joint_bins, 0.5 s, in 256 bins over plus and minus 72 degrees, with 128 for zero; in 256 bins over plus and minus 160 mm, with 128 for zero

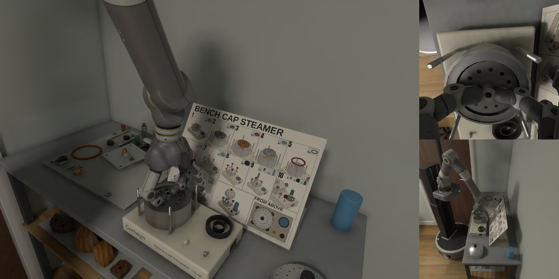R joints 24 35 22 123 -36 32 -6, 500 -32 905, 0 0 -100, 95 30 0, 14, tips 0 -21 157, 30 95 176, 0 17 159, -30 95 176. Torso joints 833. Base. Camera 282 -511 1342, 51 73 -45, 84 -54 7

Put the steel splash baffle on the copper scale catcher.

128 128 128 128 128 128 128 44 128 115 132 128 134 125 128 147 135 128 133 125 128 128 128 128
